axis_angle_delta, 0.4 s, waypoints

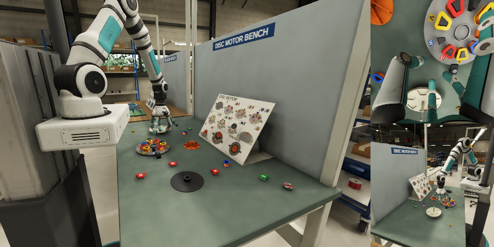R 316 354 71, -2 -7 -100, -76 65 -3, 50, tips 0 -33 147, 112 -36 129, 20 27 147, -19 27 147, -112 -36 130. Base. Camera 280 -595 389, 18 94 -28, 98 -19 -1

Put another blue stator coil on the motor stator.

position: 13.5 8.5 -2.4; rotation: 0.02 -0.04 -1.00 13.5; gripper: 5.0; thumb: 0.0 0.0 -0.1; index: 0.1 -0.1 0.0; middle: -0.1 -0.1 0.0; ring: 0.0 0.0 0.0; little: -0.2 -0.1 -0.2
base: 0.0 0.0 0.0
